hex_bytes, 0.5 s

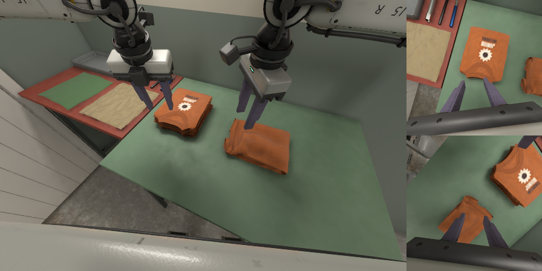R 123 294 300, 0 100 9, -19 -9 98, 55. L -136 293 351, 1 98 21, 100 0 -2, 54. Base. Head 5 52. Camera 1236, 0 79 62, 100 0 0

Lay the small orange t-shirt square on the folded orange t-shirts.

79989580E87985768B9247BB8E57F4796831889934800800800800800
